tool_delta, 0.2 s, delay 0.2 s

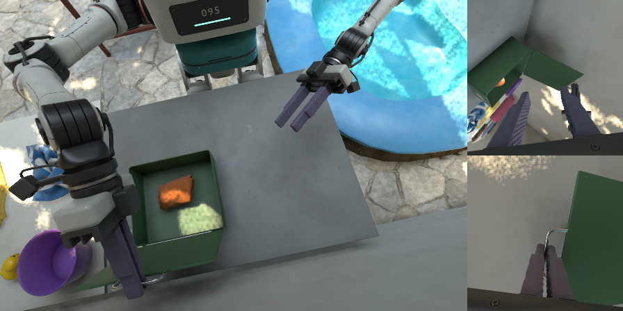R -188 405 -77, 18 53 -83, -11 85 52, 6. L 89 537 256, -64 12 -76, 49 -70 -52, 50. Base. Camera 748, -8 95 31, 100 8 0

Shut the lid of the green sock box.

R500505491498500499494 L500500500500500500500
